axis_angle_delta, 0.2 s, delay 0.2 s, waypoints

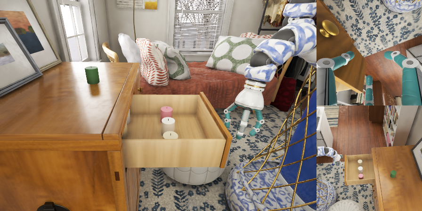R 476 191 787, 15 17 -97, -53 85 6, 81, tips 0 -49 146, 42 24 147, -42 24 146. Camera 783 682 1141, -3 -89 -46, -100 3 2

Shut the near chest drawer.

position: -0.1 0.0 -0.1; rotation: 0.85 -0.37 0.36 0.1; thumb: 0.0 0.0 0.0; index: 0.0 0.0 0.0; middle: 0.0 0.0 0.0
